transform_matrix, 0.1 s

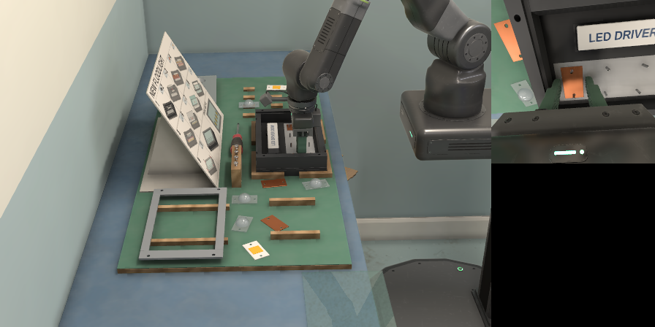R 455 122 48, 0 0 -100, 0 -100 0, 40. Base. Camera 556 1758 932, 2 -87 -49, -100 -1 -3
matrix: 1.000 0.003 0.005 0.455 0.003 -1.000 0.000 0.122 0.005 0.000 -1.000 0.048; gripper: 0.040
base: 0.000 0.000 0.000

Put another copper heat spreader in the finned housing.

matrix: 1.000 0.003 0.005 0.456 0.003 -1.000 0.000 0.123 0.005 0.000 -1.000 0.061; gripper: 0.048
